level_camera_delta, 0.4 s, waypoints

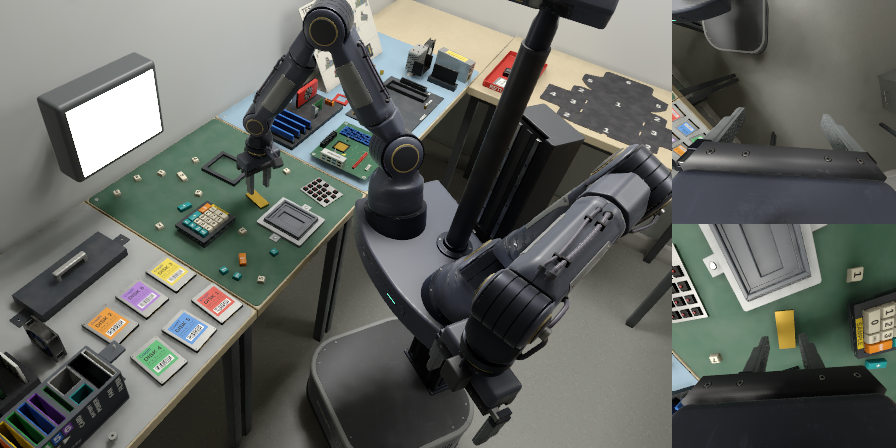R -101 999 1102, 0 100 0, -74 0 -67, 42. L 255 696 353, 0 100 0, 42 0 -91, 110. Base. Camera 1054, 8 71 70, 99 -11 0

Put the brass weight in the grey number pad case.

R498539498 L500500500 B500500500
